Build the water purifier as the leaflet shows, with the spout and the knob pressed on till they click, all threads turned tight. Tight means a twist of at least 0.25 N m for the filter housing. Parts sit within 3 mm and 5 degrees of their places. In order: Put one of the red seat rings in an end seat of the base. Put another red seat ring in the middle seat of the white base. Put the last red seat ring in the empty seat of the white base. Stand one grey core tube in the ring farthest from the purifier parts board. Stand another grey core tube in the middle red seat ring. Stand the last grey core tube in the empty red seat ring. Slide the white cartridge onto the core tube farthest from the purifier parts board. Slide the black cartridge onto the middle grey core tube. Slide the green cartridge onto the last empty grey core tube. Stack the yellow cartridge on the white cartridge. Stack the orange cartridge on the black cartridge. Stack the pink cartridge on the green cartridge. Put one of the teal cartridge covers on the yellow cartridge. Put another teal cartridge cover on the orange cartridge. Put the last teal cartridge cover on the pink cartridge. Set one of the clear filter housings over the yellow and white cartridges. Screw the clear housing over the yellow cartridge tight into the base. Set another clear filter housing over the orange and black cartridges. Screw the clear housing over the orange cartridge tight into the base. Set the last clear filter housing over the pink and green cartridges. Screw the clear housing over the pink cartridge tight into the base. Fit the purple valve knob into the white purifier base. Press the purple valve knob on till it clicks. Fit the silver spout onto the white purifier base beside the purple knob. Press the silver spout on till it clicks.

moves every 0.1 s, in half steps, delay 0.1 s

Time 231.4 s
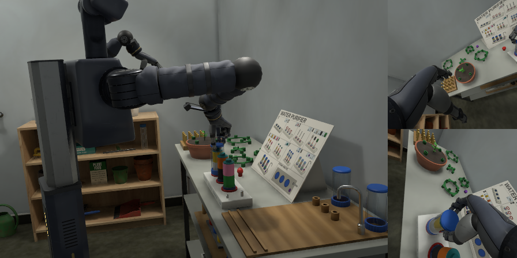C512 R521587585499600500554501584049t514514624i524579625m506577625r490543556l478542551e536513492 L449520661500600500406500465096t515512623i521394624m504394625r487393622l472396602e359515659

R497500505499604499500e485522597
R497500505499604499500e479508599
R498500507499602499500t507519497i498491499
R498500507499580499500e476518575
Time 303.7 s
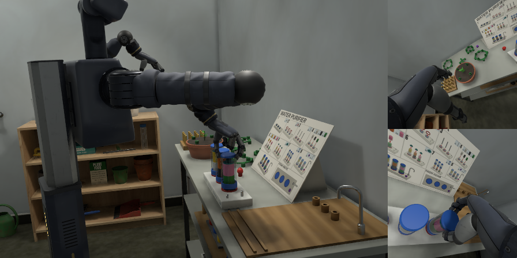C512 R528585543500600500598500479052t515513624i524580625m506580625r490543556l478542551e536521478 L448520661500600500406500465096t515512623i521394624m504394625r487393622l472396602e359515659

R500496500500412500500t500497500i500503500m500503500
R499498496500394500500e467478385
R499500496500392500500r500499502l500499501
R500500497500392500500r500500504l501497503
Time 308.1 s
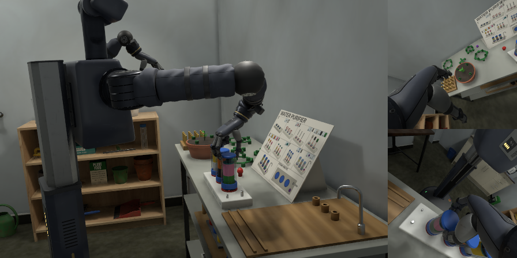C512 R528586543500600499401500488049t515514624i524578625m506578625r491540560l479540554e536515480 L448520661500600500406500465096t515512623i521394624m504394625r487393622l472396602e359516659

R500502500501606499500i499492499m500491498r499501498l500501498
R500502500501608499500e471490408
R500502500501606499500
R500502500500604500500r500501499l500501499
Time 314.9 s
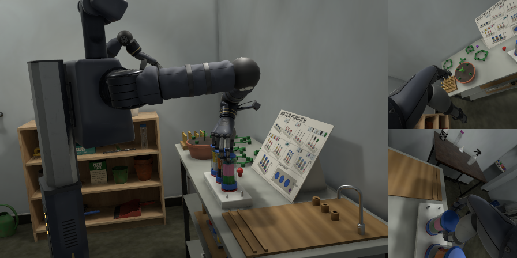C512 R528586543500600500459500409051t514514624i524579626m507580625r490540565l479539559e536512496 L448520661500600500406500465096t515512623i521394624m504394625r487393622l472396602e359515659

R500502500500604500500r500500497e502510448
R501502499500608500500t501518497i499490499m499490498r500500497l501501498
R500502500500608500500l501501498
R500502500500606500500t502518497r500500497l501501498e492508416
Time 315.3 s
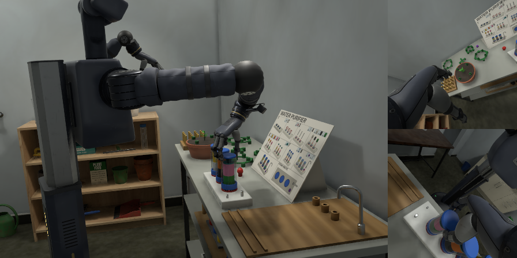C512 R528586543500600500408500462049t514515624i524579625m506579625r490540561l479540556e537515486 L448520661500600500406500465096t515512623i521394624m504394625r487393622l472396602e359515659

R500502500501606499500m500491498r500500497l500500498
R500502500501608499500e480496405
R499502499501608501500r500501498l500500498
R500502500501606501500e468488410
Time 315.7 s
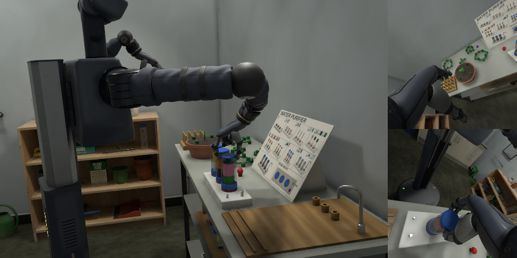C512 R528586543500600499408501539049t515515624i524578625m506578625r491540558l479540553e534515468 L448520661500600500406500465096t515512623i521394624m504394625r487393622l472396602e358515659

R500502500500604500500
R500500500500602500500r499501499l500501499
R500500500501588499500
R499502499501574499500e479478465
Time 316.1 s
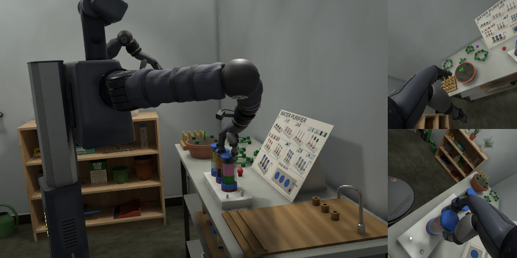C512 R528586543500600500459500591049t515515624i524578625m506578625r490541557l479541552e527513451 L448520661500600500406500465096t515512623i521394624m504394625r487393622l472396602e359516659

R500502500500566500500i498491499r500501499l500501499
R500502500499562501500e491492487
R499502499500560500500
R500502500500562500500
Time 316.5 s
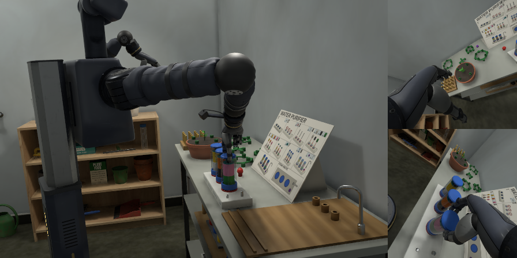C512 R528587543500600500505500600049t514515624i524578625m506579625r490542556l478542551e524510445 L448520661500600500406500465096t515512623i521394624m504394625r487393622l472396602e359515659

R500502500500566500500
R500502500499570501500
R500502500500576500500
R500502500499588499500e531512553
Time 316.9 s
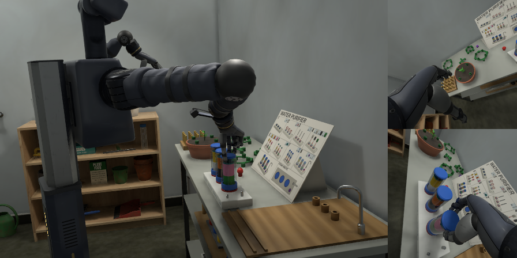C512 R528587543499600500551500586049t514515624i524578625m506579625r490542556l478542551e524513445 L448520661500600500406500465096t515512623i521394624m504394625r487393622l472396602e359515659

R500502500499598499500
R500502500497606500500
R500502500499608501500e543516617 Le500502500
R501502501497608500500
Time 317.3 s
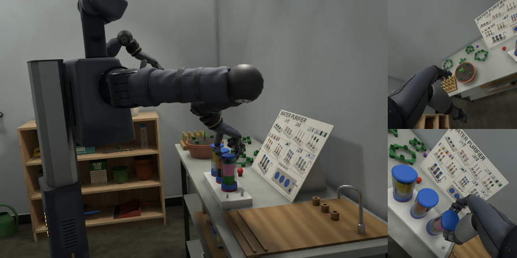C512 R528587543499600501595500532049t514515624i524579625m506579625r490542556l478542551e531516459 L448520661500600500406500465096t515512623i521394624m504394625r487393622l472396602e358515659

R500500500497598500500
R500500500497562500500t504518498r500501500
R500500500497524500500
Re502494511
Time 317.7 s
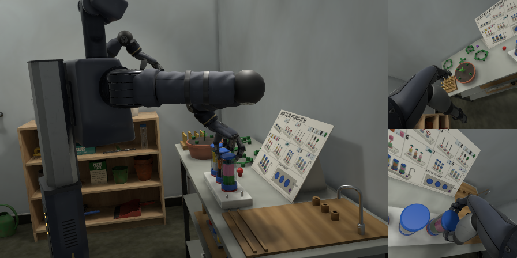C512 R528587543500600501597500476049t513515624i523578625m506579625r490543556l478542551e536521477 L448520661500600500406500465096t515512623i521394624m504394625r487393622l472396602e358515659

hold
hold
Rt502513498i499493499m500494499
R500496500500498500500t501504500i500498500m500498500
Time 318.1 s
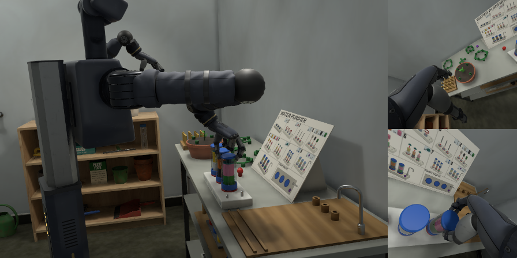C512 R528587543500600500597500476049t515514624i523578625m506578625r490543556l478542551e536520479 L448520661500600500406500465096t515512623i521394624m504394625r487393622l472396602e359516659

R500494500500494500500t500499500i500501500m500501500
R499494501500484500500t500498500i500502500m500502500
R499494501500450500500t500497500i500503500m500503500
R500498500500414500500t500496500i500504500m500504500e481480415
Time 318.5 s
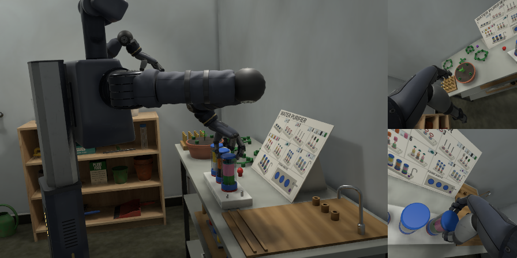C512 R528586544500600500599500486053t515512625i523580626m506581625r490543556l478542551e536519477 L448520661500600500406500465096t515512623i521394624m504394625r487393622l472396602e359515659

R500500497500396500500
R499500496500392500500t500498500m500501500r500499502l500499501
R500500497500394500500r500500504l501498505e455484395
R500500500500396500500t500501500m501500500r500499504l500499503
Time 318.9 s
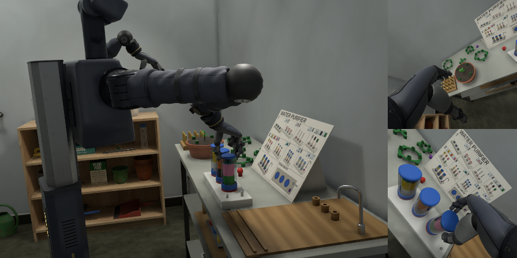C512 R528586543500600499582501557060t515509625i524584626m506584625r490542557l478542551e530516457 L448520661500600500406500465096t515512623i521394624m504394625r487393622l472396602e359515659

R500498500501408501500r500498506l501498505e467476449
R500500500501422501500r500498505l500500503
R501498499503430500500r500499504l500500503
R501500499503436500500l500500502
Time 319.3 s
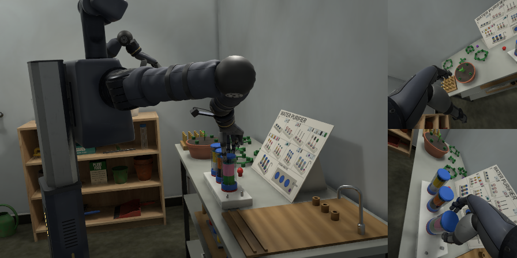C512 R527586543500600499532501595059t515510625i524584626m507584625r490540564l479540557e524511445 L448520661500600500406500465096t515512623i521394624m504394625r487393622l472396602e359515659

R503500500501440501500r500500502
R501500501500438500500e508504512
R501500501500436500500l500500501
R497500500500432500500
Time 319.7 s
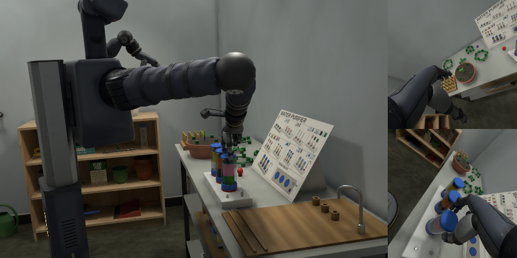C512 R528586543500600500488501599059t515510625i524584626m507584625r490540566l478540559e524509446 L448520661500600500406500465096t515512623i521394624m504394625r487393622l472396602e359515659

R499500499501426501500
R500500500501410501500l501499501
R499500501500398500500e534512571
R499500501500392500500
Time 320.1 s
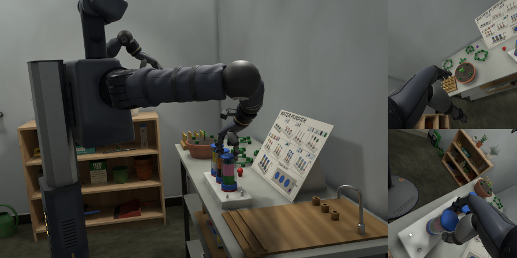C512 R528586543500600500434500575059t515510625i524584626m507584625r490540566l479539560e528514452 L448520661500600500406500465096t515512623i521394624m504394625r487393622l472396602e359515659

R500500503500392500500
R499500501500392500500e526502595
R500500500500392500500 Le501502501
R501498499499392499500
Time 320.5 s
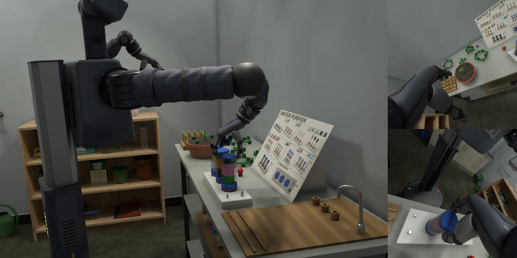C512 R528586543500600500400500506059t515510625i524584626m507584625r490540566l479539560e535516471 L448520661500600500406500465096t515512623i521394624m504394625r487393622l472396602e359516659

R500500500499392499500
R499502499499392499500e503494570
R501500499499394499500
R501500499499394499500e497480551
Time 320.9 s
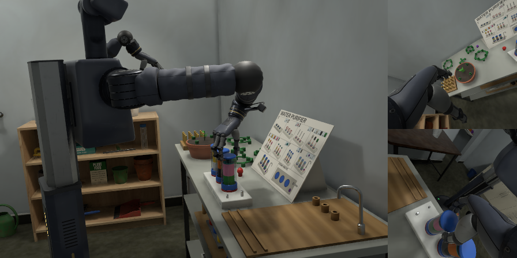C512 R528586543500600500425500434059t515510625i524584626m507584625r490540566l479539560e537515488 L448520661500600500406500465096t515512623i521394624m504394625r487393622l472396602e359515659

R500500500500408500500
R500500500500448500500
hold
hold
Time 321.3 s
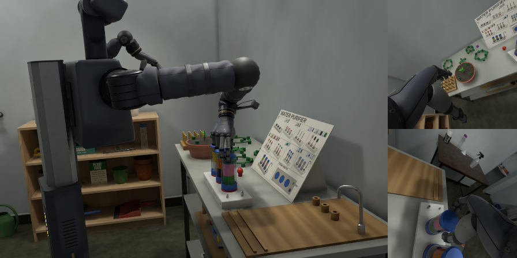C512 R528586544500600500469500405059t515510625i524584626m507584625r490540566l479539560e536512496 L448520661500600500406500465096t515512623i521394624m504394625r487393622l472396602e359516659

R501500499
hold
Rt500502500i500498500m500497500
R500502500t500504500i500495500m500495500
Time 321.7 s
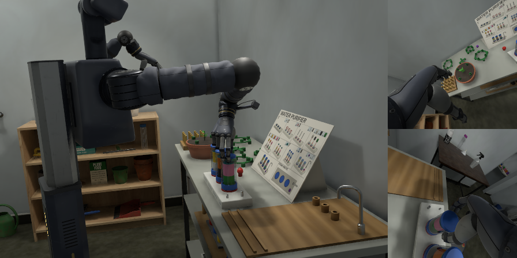C512 R528586543500600500468500405059t515510625i524584626m507584625r490540566l479539560e536512496 L448520661500600500406500465096t515512623i521394624m504394625r487393622l472396602e359516659

R500504500t500505500m500495500
R500506500500504500500t500504500i500495500m500495500
R500506500500510500500t500499500i500500499m500499500
R500504500500514500500t500505499i500497499m500497499r500500499l500500499
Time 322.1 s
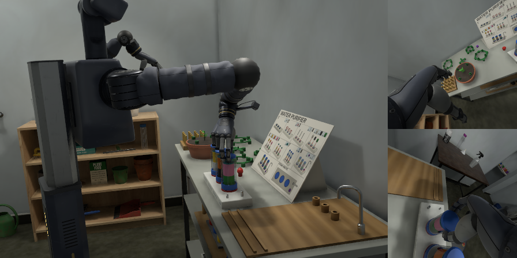C512 R528586543500600500466500406052t515513625i524580626m507579626r490540566l479539560e536513496 L448520661500600500406500465096t515512623i521394624m504394625r487393622l472396602e359516659

R500504500500518500500t501513498i499494499m500494498r500500497l500500497
R500502500501544499500t502518498i499492500m499492498l501500497
R500500500501578499500i499492500r500500497e502508466
R500500500500596500500t502517497i499490499m499490498r500500497l501501497
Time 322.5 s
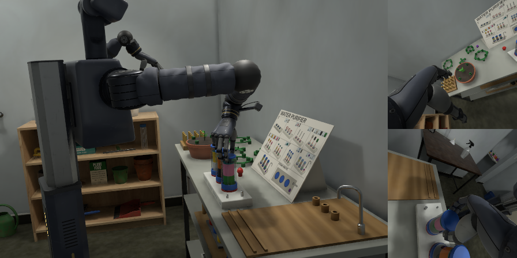C512 R528587543500600500444500417049t515515624i524579625m506579625r490540564l479539557e536514494 L448520661500600500406500465096t515512623i521394624m504394625r487393622l472396602e359516659

R500502500501602501500t501517497e500508443
R500502500501602501500r500500497
R500502500500602500500r500500497l500500498e493506423
R500502500500602500500
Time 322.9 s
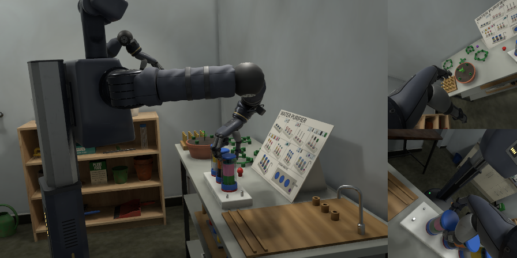C512 R528587543500600500405500469049t515515624i524579625m506578625r491540561l480540555e536516482 L449520661500600500406500465096t515512623i521394624m504394625r487393622l472396602e359515659

R500500500501602499500r499501497l500500498e482500411
R500500500501602499500
R500502500500600500500e472492415
R500502500500602500500t501518497r500501499l500501499
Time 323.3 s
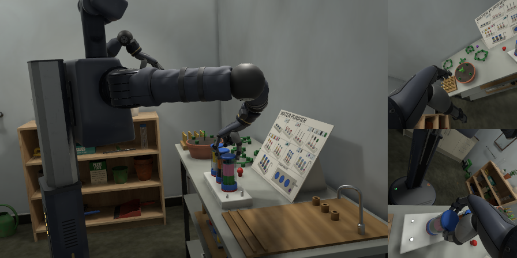C512 R528587543500600500413500550049t515514624i524578625m506578625r490541558l479540552e533516464 L448520661500600500406500465096t515512623i521394624m504394625r487393622l472396602e358515659

R500502500500602500500e466484426
R501502499501592499500
R501502499501578499500i499492499r500501499l500501499
R500502500500570500500
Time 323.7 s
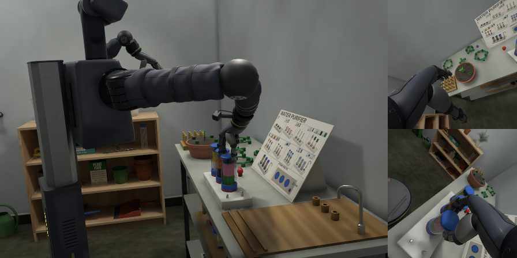C512 R528587543500600500459500591049t514514624i524578625m506578625r490541557l479541552e526513449 L448520661500600500406500465096t515512623i521394624m504394625r487393622l472396602e359516659

R500502500499566501500
R499502499500562500500e490510482
R499502499500564500500e491536484
R500502500500570500500
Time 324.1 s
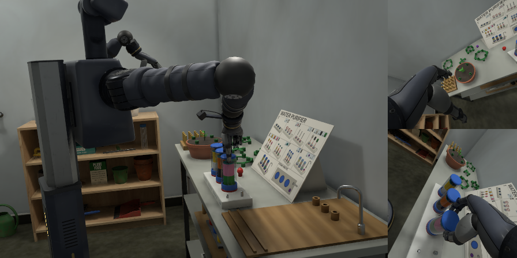C512 R528587543500600500512500599049t513514624i523578625m506578625r490542556l478542551e523512444 L448520661500600500406500465096t515512623i521394624m504394625r487393622l472396602e359515659

R500502500499576501500
R500502500500584500500t504518497m501491498r499501500
R500502500499590499500
R500500500499582499500
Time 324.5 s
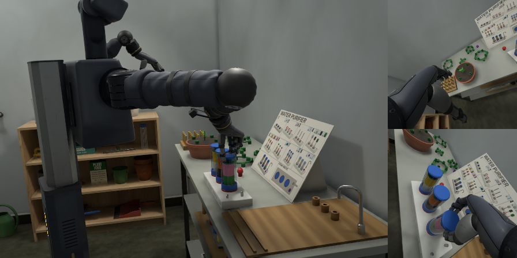C512 R528587543500600501564500577049t513515624i523579625m506578625r490543556l478542551e524518445 L448520661500600500406500465096t515512623i521394624m504394625r487393622l472396602e359515659

R500500500500570500500
R500500500499562501500e529506563
R500500500497558500500t506518498
R500500500497558500500t509518498
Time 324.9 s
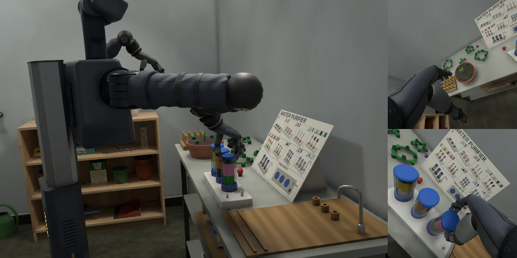C512 R528587543500600501593500538049t510515624i524578625m508579625r489543556l478542551e530521457 L448520661500600500406500465096t515512623i521394624m504394625r487393622l472396602e359516659

R500500500499558501500t512518498i498492499m498489498
R500500500499542501500t515518498
hold
R500500497
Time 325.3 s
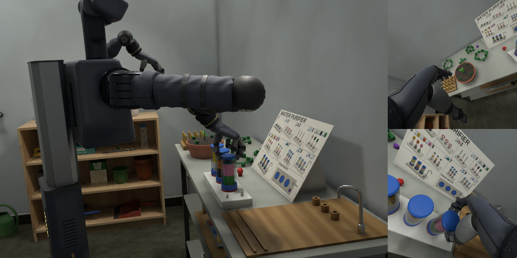C512 R528587544500600500600500507049t510515624i525578625m507579625r489543556l478542551e534524468 L448520661500600500406500465096t515512623i521394624m504394625r487393622l472396602e359516659

R500500497500504500500t514518497i497492499
hold
hold
R499500501500522500500
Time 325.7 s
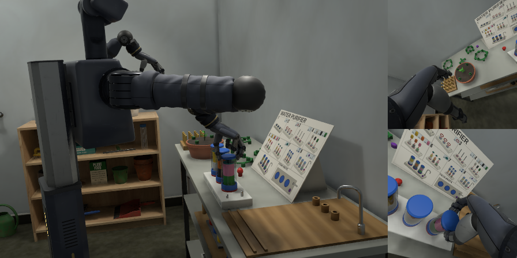C512 R528587543500600500600500506049t512515624i524578625m507578625r489543556l478542551e534524469 L448520661500600500406500465096t515512623i521394624m504394625r487393622l472396602e359516659

R499500501500538500500e508508542
R500500503500530500500
R500500503500514500500
hold
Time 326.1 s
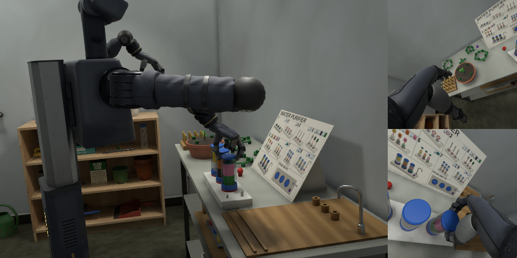C512 R528587543500600500599500490049t510515624i524578625m507579625r489543556l478542551e535525473 L449520661500600500406500465096t515512623i521394624m504394625r487393622l472396602e359515659

hold
Rt511514499i498493499m499492498
R500500503500502500500t504505500i499498500m500497500
Rt500499500i500501500m500501500
R499498501500504500500t500498500i500502500m500502500
R499496501t501497500i500503500m500503500
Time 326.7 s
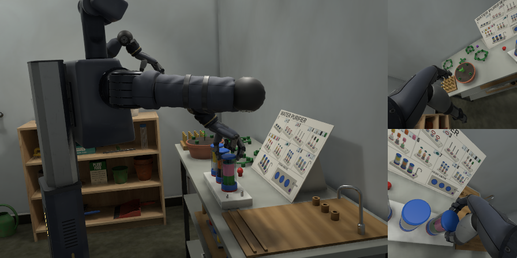C512 R528587543500600500599500490050t509514624i524579625m507579626r489543556l478542551e535525473 L448520661500600500406500465096t515512623i521394624m504394625r487393622l472396602e359515659

R500492500t501496500i500504500m500504500
R500476500t503495500i500505500m500505500r500498503l500499504
R500462500t504497500r501497504l500499503
R500458500i500502500m500502499r500498506l501498506
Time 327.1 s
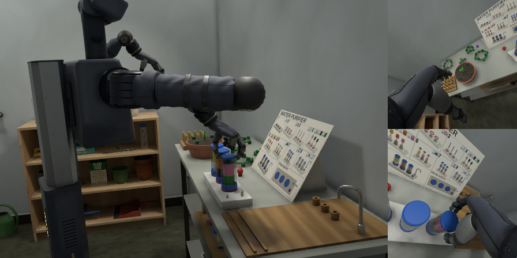C512 R528585543500600500599500488059t510510624i524583625m507584626r489542557l478541552e535524474 L448520661500600500406500465096t515512623i521394624m504394625r487393622l472396602e359515659

R500464500t503500500l501499503
R500480500m500499500r500500503l500500503
Rr500500502l500500502
R500500500r500500502
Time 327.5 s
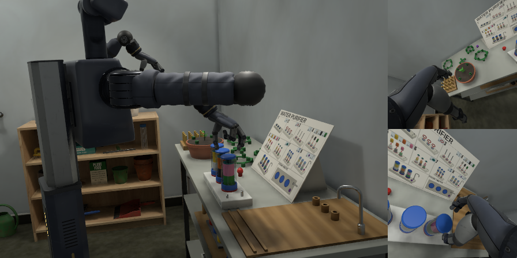C512 R528578543500600500599500488062t514508624i524585625m507586625r490540563l478540557e535521473 L448520661500600500406500465096t515512623i521394624m504394625r487393622l472396602e359515659

Rr500500502
Rr500500502l501500501 B500500499
B500500493
B500500481
R500500497l500500501 L501500499 B500500466
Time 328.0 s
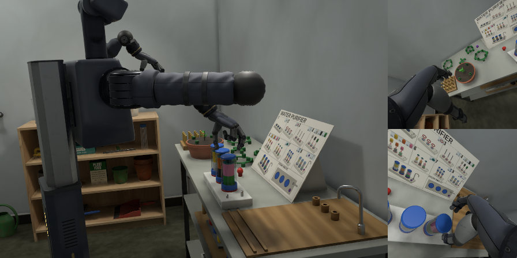C512 R528577543500600500599500488062t515508624i524585625m507585625r490540565l479539559e535521473 L449520661500600500406500465096t515512623i521394624m504394625r487393622l472396602e360515659

B500500452
L504500496 B500500442
R502500496 B500500434
R500500497500502500500 B500500428
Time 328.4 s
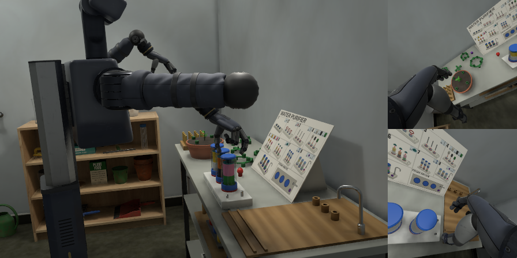C512 R529577527500600500597500475062t515508624i524585625m507585625r490540566l479539560e527521457 L466520655500600500403500478096t515512623i521394624m504394625r487393622l472396602e377515665

L500498500 B500500424
B500500424
B500500427
B500500432
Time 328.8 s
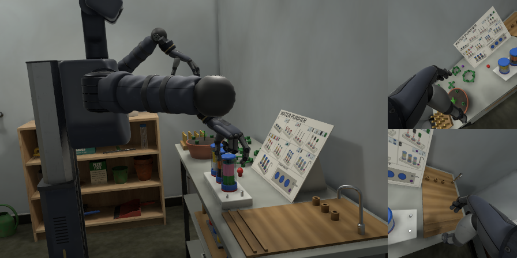C512 R526577501500600500588500453062t515508624i524585625m507585625r490540566l479539560e508521433 L493520640500600500400500499096t515512623i521394624m504394625r487393622l472396602e408515669

B500500440
B500500450
B500500462
R500500503 L499500501 B500500475
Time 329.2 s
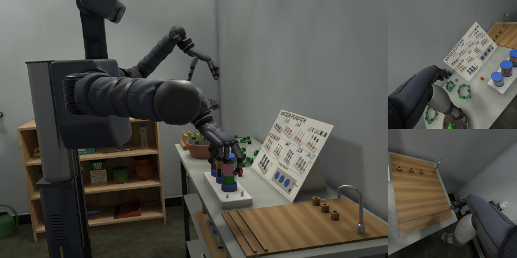C512 R519578481500600500579500438062t515508624i524585625m507585625r490540566l479539560e489521417 L511520623500600500402500518096t515512623i521394624m504394625r487393622l472396602e433515667

L497500503 B500500489
R501500504500498500500
hold
L499500501
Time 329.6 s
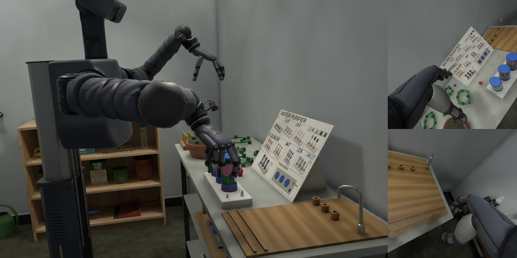C512 R517578476500600500576500435062t515508624i524585625m507585625r490540566l479539560e484521414 L515520618500600500402500522096t515512623i521394624m504394625r487393622l472396602e440515666

hold
hold
hold
Lr500501500
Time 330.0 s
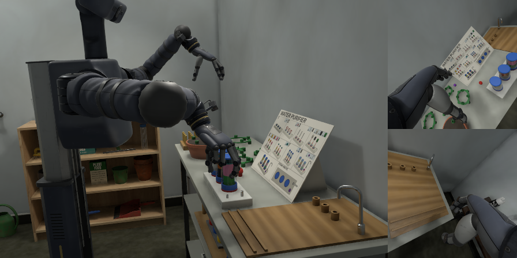C512 R517578476500600500576500435062t515508624i524585625m507585625r490540566l479539560e485521414 L515520618500600500402500522096t515512623i521394624m504394625r487393622l472396602e439515666

Li501500500m501500500r500518501l500505503
Li502500500r501548490l503533506
Li502500500m502500500r502563461l507560489
Lr502545449l507558460
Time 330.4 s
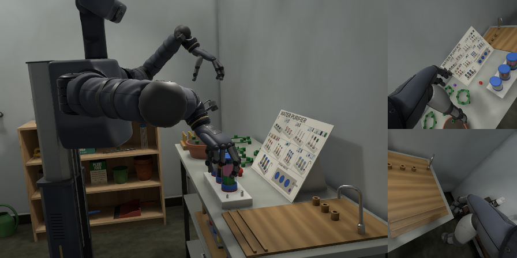C512 R517578476500600500576500435062t515508624i524585625m507585625r490540566l479539560e485521414 L515520618500600500402500522096t515512623i522395624m505394625r488428618l474416609e439515666

Lr501518457l502531454
Li501500500l501506469
Lr501500494l501499491
R500498497 L503502500t500497501i500506501m500503500r501500497l501499496
